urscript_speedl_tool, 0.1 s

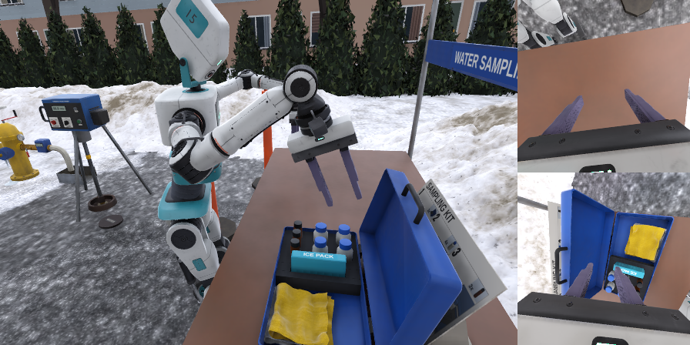R 167 329 579, 36 93 -1, -91 36 19, 51. L 161 509 1462, 0 100 1, 21 -1 98, 100. Base. Camera 667, -2 42 91, 100 5 0

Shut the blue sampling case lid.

speedl(in_tool([-0.085, -0.166, -0.016, 0.32, -0.09, -0.03]), a=5) # right
rq_move(162) # right
speedl(in_tool([0.000, 0.000, 0.000, 0.00, 0.00, 0.00]), a=5) # left
rq_move(56) # left
set_base([0.000, 0.000, 0.00])
